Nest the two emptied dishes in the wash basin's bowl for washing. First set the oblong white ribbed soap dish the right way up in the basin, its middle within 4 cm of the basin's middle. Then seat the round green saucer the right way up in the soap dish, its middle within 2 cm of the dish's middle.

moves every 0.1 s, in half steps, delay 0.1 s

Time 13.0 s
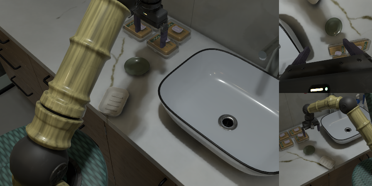C550 R507677460500600501429500570110e488586391

hold
R494502492
R484508482500498500500
R468516463500494500500
R454524445500486500500
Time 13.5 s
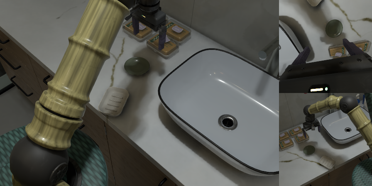C550 R505678457500600501428500570110e488584390

R443530430500480500500
R439532423500474500500
R436536420500472502500
R436540420498472501500
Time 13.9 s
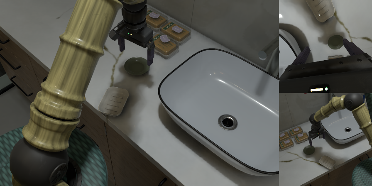C550 R491686440500600501416500555110e484574382

R439546423498472500500
R441552425500472500500
R448560435500476502500
R459564448498480501500
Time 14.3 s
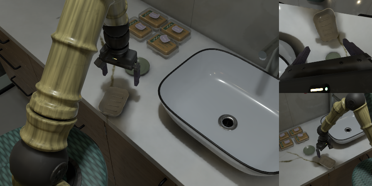C550 R479697424500600501407500537110e479573383

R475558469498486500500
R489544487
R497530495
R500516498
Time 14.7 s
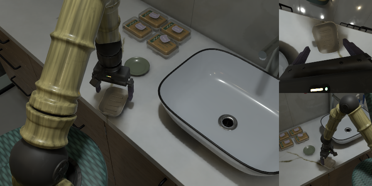C550 R476707420500600500405500531110e477576388

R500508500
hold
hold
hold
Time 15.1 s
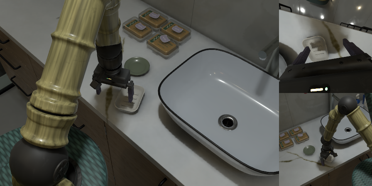C550 R476709420500600500405500531110e477578390

R516498504
R531498508
R547498512500498500500
R554498514
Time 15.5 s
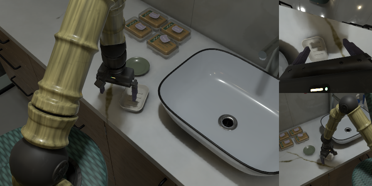C550 R480709421500600500405500531110e480579389

R547498512
R533498508
R517498506e523506491
R508498502e516504494
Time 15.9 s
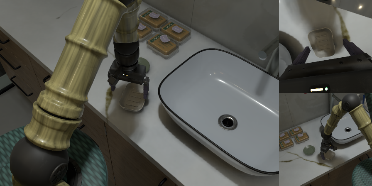C550 R489708423500600500405500531110e487581387

Re507502498
R500500500
hold
hold
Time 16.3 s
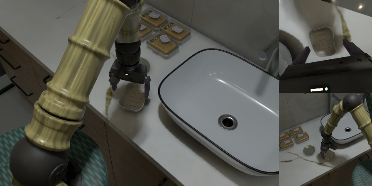C550 R490708424500600500405500531110e489581386

R507506504
R513514507
R516524508
R515530506
R508534502
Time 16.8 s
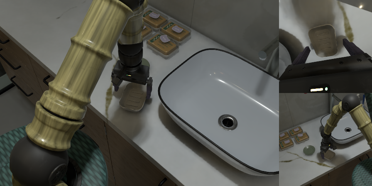C550 R492711425500600500405500531110e491584388

R502532500
R500524500
R500514500
hold
